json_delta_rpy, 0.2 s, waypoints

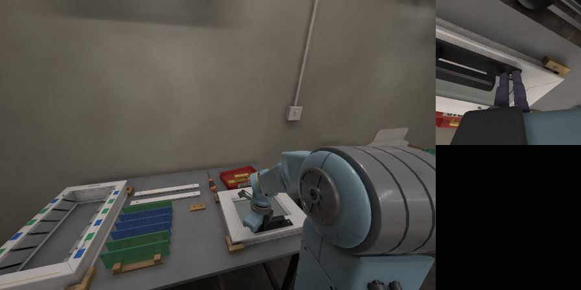R 371 -63 63, 0 0 -100, -59 81 0, 7. Camera 30 165 558, 90 -20 -40, -22 -98 0

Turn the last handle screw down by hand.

{"arm": {"position": {"x": -1.0, "y": 0.2, "z": 0.0}, "rotation": {"roll": 0.0, "pitch": -0.5, "yaw": -22.5}, "grip": 0.00}}
